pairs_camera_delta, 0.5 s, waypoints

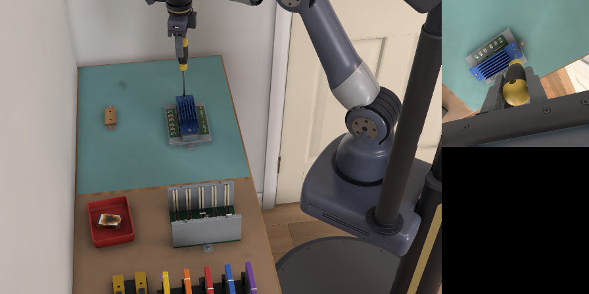R -110 -272 1782, -1 72 69, 11 -68 72, 31. Base. Camera 1245, 0 -72 -69

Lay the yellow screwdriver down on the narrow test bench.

position x=-5 y=-2 z=-26 rotation rx=+8.7 ry=-19.6 rz=-18.9 grip=-31 | base forward=+0 left=+0 turn_left=+0.0
